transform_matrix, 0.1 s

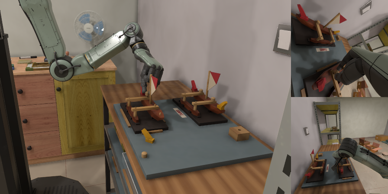R 526 -153 951, -22 -28 -94, 63 -77 9, 3, tips 18 39 149, 21 70 151, 8 53 80, -13 50 71. Camera 337 -1093 1293, 17 92 -36, 98 -17 3
matrix: 0.744 0.632 -0.216 0.526 0.573 -0.770 -0.281 -0.153 -0.344 0.086 -0.935 0.951; gripper: 0.003; thumb: 0.018 0.039 0.149; index: 0.021 0.070 0.151; middle: 0.008 0.053 0.080; ring: -0.013 0.050 0.071

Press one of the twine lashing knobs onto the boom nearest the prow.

matrix: 0.744 0.633 -0.215 0.526 0.573 -0.770 -0.281 -0.153 -0.343 0.086 -0.935 0.946; gripper: 0.000; thumb: 0.019 0.044 0.148; index: 0.022 0.064 0.149; ring: -0.014 0.050 0.071
